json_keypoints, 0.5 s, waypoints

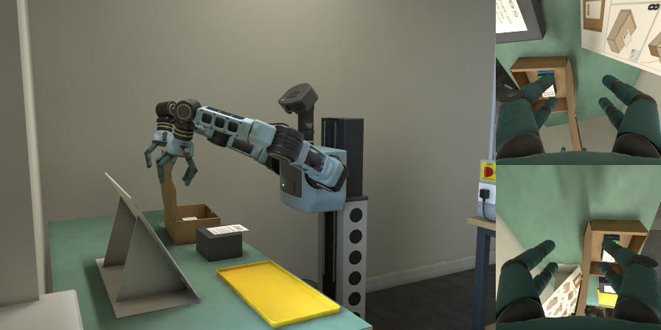R 589 -163 234, 19 24 -95, -98 6 -19, 62, tips 19 -39 131, 19 39 131, -19 39 131, -19 -39 131. L 590 166 234, 19 -23 -95, 98 4 18, 63, tips 19 40 131, 19 -39 131, -19 -39 131, -19 39 131. Base. Camera 816 1548 456, -32 -94 -13, -95 32 -1
{"right": {"points": [565.5, -192.1, 348.4, 629.0, -165.8, 241.8, 548.7, -161.0, 226.6], "thumb": [18.5, -38.9, 131.0], "index": [18.6, 39.2, 131.2], "middle": [-18.6, 38.9, 131.3], "ring": [-18.6, -39.2, 131.3]}, "left": {"points": [567.9, 194.2, 348.9, 630.9, 167.8, 241.9, 549.5, 164.3, 226.9], "thumb": [18.6, 39.6, 130.6], "index": [18.6, -39.4, 131.2], "middle": [-18.6, -39.0, 130.9], "ring": [-18.6, 39.0, 130.8]}, "base": [0.0, 0.0, 0.000]}

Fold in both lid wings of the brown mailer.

{"right": {"points": [566.0, -190.9, 347.6, 629.6, -164.7, 241.1, 549.0, -159.9, 225.8], "thumb": [18.5, -39.1, 131.0], "index": [18.6, 39.5, 131.2], "middle": [-18.6, 39.2, 131.3], "ring": [-18.6, -39.8, 131.3]}, "left": {"points": [568.5, 191.8, 348.2, 631.7, 165.8, 241.2, 550.1, 162.2, 226.2], "thumb": [18.6, 40.2, 130.6], "middle": [-18.6, -39.9, 130.9], "ring": [-18.6, 39.2, 130.8]}, "base": [0.1, -0.2, 0.000]}
